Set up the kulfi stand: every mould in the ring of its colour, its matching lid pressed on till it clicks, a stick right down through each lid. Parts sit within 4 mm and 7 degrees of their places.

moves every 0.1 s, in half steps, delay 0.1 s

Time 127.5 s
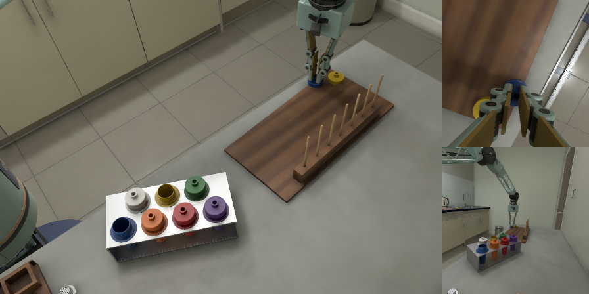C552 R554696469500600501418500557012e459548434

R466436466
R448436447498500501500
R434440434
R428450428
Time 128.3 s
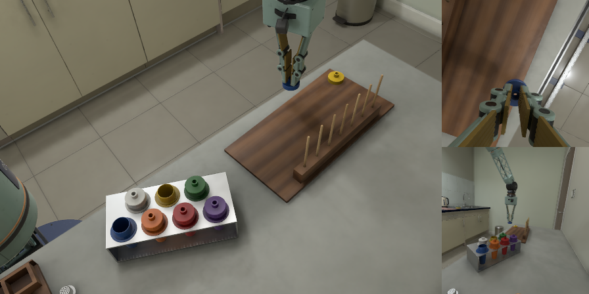C552 R530676445503600501418502557012e444514420

R421476423
R422480420
R421482418
R422484420
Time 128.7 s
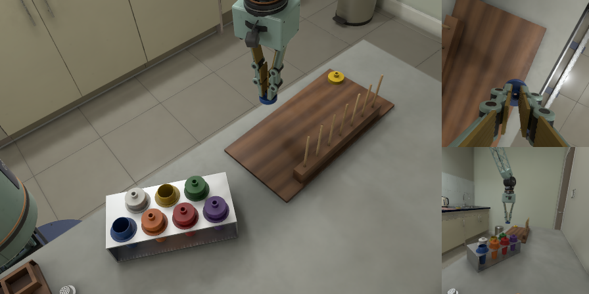C552 R511670426502600501418501557012e433497408

R420486421
R420488421
R419490419
R421492418
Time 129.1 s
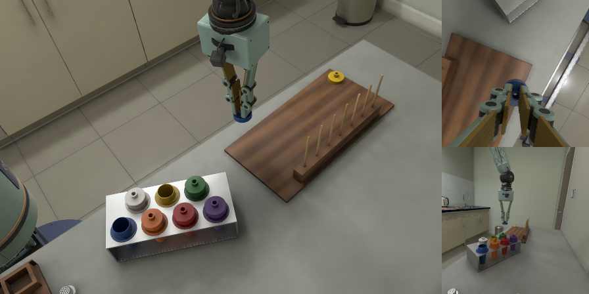C552 R494667409502600501418501557012e424486398

R421494418
R419496419
R419496419
R419498419
